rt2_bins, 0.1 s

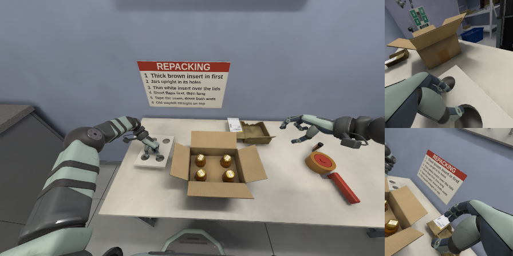R 454 -334 300, 11 39 -91, 91 32 25, 46, tips 13 10 104, 20 69 105, 5 69 105, -8 34 55. L 492 230 37, -48 3 -88, 5 100 1, 20, tips 13 -17 104, 13 -60 105, 5 -38 52, -8 -36 47. Base. Head 2 46. Camera 135 2 647, 69 3 -72, 4 -100 0

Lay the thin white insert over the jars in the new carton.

0 128 128 128 128 128 128 108 128 128 128 128 128 128 128 128 128 128 128 128 128 128 141 128 128 128 240 128 128 128 128 128 128 128 128 129 128 128 128 128 128 128 128 128
